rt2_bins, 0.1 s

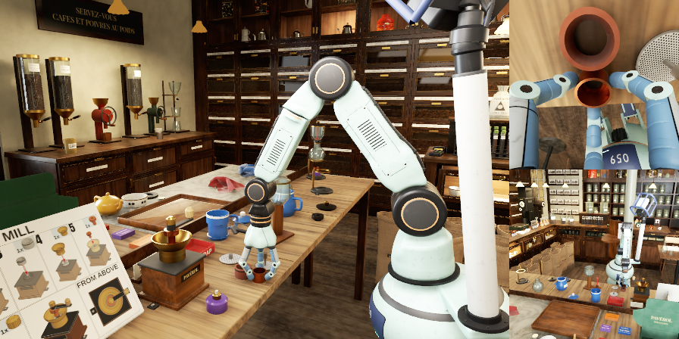R 362 -74 24, 0 0 -100, -82 -58 0, 38, tips 0 -29 147, 24 14 147, -21 12 147. Base. Camera 253 912 536, 12 -97 -20, -99 -12 0

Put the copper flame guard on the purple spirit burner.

0 128 128 128 128 128 128 217 128 129 127 125 127 126 130 126 126 128 128 128
